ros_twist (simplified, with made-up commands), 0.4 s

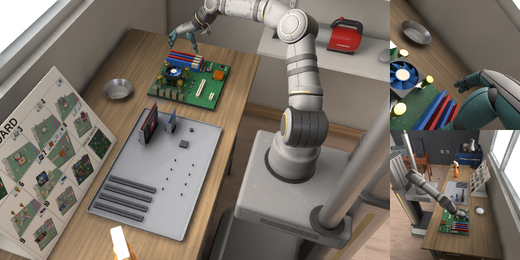R 510 -338 110, 0 0 -100, 100 2 0, 81, tips 13 -9 104, 20 88 105, 5 88 106. Base. Camera 153 697 926, 18 -63 -76, -95 -31 3

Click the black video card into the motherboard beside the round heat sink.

twist: {linear: {x: 0.002, y: -0.005, z: -0.003}, angular: {x: 0.00, y: 0.00, z: 0.00}}
gripper: {position: 0.081}
thumb: {thumb_x: 0.000, thumb_y: 0.000, thumb_z: 0.000}
index: {index_x: 0.000, index_y: 0.000, index_z: 0.000}
middle: {middle_x: 0.000, middle_y: 0.000, middle_z: 0.000}
cmd_vel: {linear: {x: -0.009, y: 0.031}, angular: {z: 0.000}}
